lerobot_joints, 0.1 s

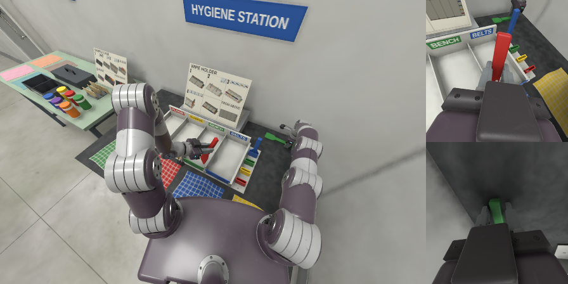R joints 20 93 -9 37 -1 48 95, 639 -405 14, 18 -9 -98, -89 41 -20, 37. L joints 15 22 33 125 -70 -60 0, 406 91 193, 48 -71 -51, -82 -57 1, 23. Torso joints 770. Base. Camera 15 11 810, 57 9 -82, 16 -99 0
{"right_j1.pos": 20.2, "right_j2.pos": 93.0, "right_j3.pos": -9.1, "right_j4.pos": 36.8, "right_j5.pos": -1.3, "right_j6.pos": 47.6, "right_j7.pos": 95.1, "right_grip.pos": 39, "left_j1.pos": 14.6, "left_j2.pos": 22.1, "left_j3.pos": 32.7, "left_j4.pos": 125.4, "left_j5.pos": -70.4, "left_j6.pos": -59.7, "left_j7.pos": 0.5, "left_grip.pos": 24, "t1.pos": 770.4, "forward.pos": 0.0, "left.pos": 0.0, "turn_left.pos": 0.0}

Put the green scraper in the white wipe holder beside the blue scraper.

{"right_j1.pos": 20.2, "right_j2.pos": 94.3, "right_j3.pos": -9.4, "right_j4.pos": 35.3, "right_j5.pos": -1.2, "right_j6.pos": 48.0, "right_j7.pos": 94.8, "right_grip.pos": 39, "left_j1.pos": 14.6, "left_j2.pos": 22.1, "left_j3.pos": 32.7, "left_j4.pos": 125.3, "left_j5.pos": -70.4, "left_j6.pos": -59.7, "left_j7.pos": 0.5, "left_grip.pos": 14, "t1.pos": 770.4, "forward.pos": 0.0, "left.pos": -0.2, "turn_left.pos": 0.0}
